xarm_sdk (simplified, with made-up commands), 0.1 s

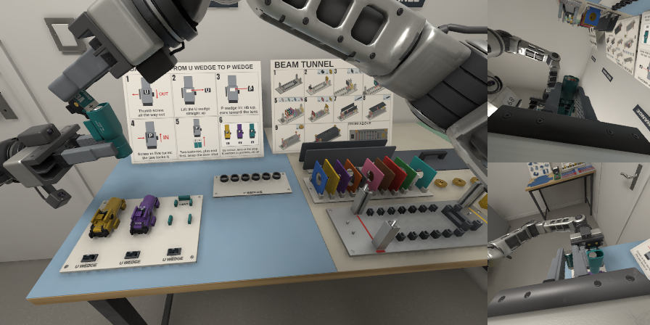R 388 158 327, 0 86 -51, 100 0 0, 15. L 441 174 218, -1 -99 13, 100 -1 0, 28. Base. Camera 127 -9 396, 80 -9 -59, -11 -99 0
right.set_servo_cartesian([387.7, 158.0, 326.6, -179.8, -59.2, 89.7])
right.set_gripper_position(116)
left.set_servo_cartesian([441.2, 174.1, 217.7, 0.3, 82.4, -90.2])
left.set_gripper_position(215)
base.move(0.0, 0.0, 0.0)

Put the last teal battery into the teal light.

right.set_servo_cartesian([393.7, 175.0, 320.2, -179.3, -60.8, 89.2])
right.set_gripper_position(1)
left.set_servo_cartesian([441.3, 174.1, 217.8, 0.2, 82.4, -90.3])
left.set_gripper_position(2)
